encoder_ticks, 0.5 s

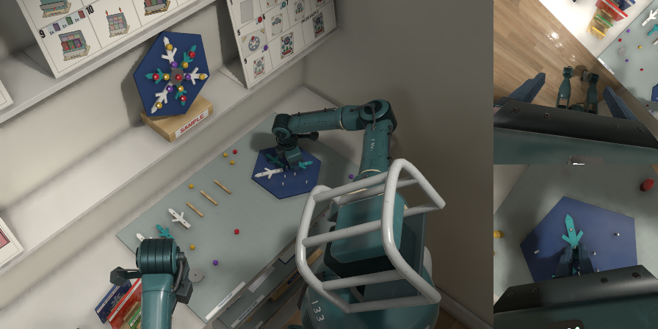R joints 56 91 -84 87 83 -74 148, 282 -607 33, -21 -13 -97, -52 85 0, 12. L joints 112 32 -77 99 -67 110 -107, 401 115 388, 0 0 -100, 0 -100 0, 110. Torso joints 366. Base. Camera 139 481 1354, 18 -61 -77, -96 -27 -1
2688,3083,1091,3039,2994,1203,3730,12,3320,2412,1168,3173,1289,3300,833,110,366,0,0,2048

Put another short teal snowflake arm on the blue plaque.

2685,3080,1090,3037,2993,1206,3731,27,3320,2412,1168,3172,1289,3300,833,110,365,0,0,2048
